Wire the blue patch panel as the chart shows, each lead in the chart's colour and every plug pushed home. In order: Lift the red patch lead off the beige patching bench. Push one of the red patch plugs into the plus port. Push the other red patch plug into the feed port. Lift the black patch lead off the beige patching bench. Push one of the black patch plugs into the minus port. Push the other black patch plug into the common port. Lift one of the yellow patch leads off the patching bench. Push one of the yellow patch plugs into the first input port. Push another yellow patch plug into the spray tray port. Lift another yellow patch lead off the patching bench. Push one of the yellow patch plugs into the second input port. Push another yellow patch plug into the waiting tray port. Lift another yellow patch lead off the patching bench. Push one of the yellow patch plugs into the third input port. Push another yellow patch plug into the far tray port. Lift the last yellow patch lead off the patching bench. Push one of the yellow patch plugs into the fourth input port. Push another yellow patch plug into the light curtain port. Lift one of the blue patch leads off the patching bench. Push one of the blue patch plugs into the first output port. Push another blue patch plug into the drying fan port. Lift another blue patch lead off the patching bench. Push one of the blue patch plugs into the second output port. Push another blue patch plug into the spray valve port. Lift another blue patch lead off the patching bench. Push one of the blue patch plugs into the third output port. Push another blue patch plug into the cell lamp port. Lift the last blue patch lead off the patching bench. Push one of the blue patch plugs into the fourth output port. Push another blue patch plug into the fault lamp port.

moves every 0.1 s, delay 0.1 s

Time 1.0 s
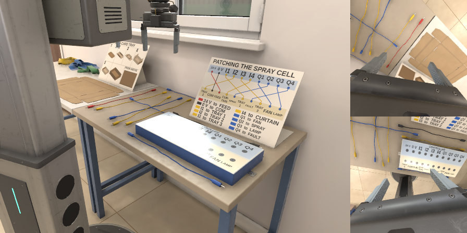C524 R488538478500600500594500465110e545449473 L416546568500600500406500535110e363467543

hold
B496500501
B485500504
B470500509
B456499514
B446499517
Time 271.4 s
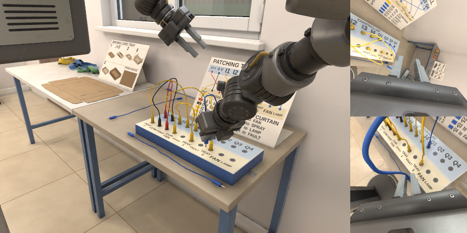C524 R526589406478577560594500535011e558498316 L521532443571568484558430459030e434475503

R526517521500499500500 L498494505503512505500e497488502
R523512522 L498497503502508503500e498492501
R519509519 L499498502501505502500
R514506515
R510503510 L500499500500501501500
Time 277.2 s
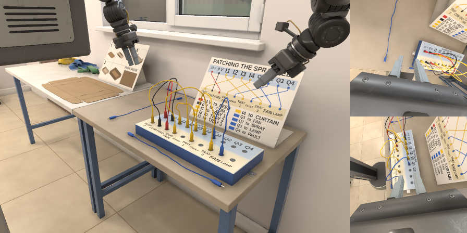C524 R563554425451576542565500576026e563474342 L456560517529596498573476436030e378472523

R489546518500492499508 L480549520502502512504
R484544514500495500500 L485552514502502512500
R484537512500497500500 L488553510502502512500
R486527508 L492549505501501511500e531523493
R490517506 L495541503501501509500e532520493
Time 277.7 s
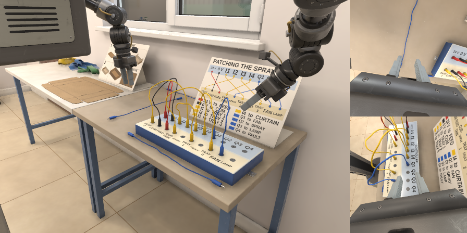C524 R557575434446576536556500583034e560486361 L447586526509600500574493433034e387483523

R495507503 L497529501501501506500e524515494
R497503501500500500505 L497519500501501504500e515513496
L499508500
R499500499 L499504499500500501503
R500500499500500500497
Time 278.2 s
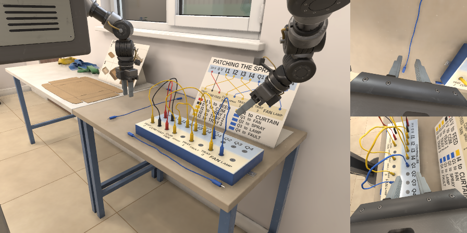C524 R555578435447577536556500583039e559490363 L446598526500600500574500432034e397491520

hold
R500500500 L500499500500500500495
hold
hold
hold
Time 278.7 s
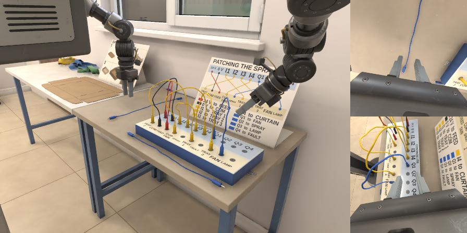C524 R555578435447577536556500583036e559490362 L446597526500600500573500432032e397491520

hold
L501504501
L502510502500499500497
L503519502500498500507
L504526503500497500500
L504531504500497500500
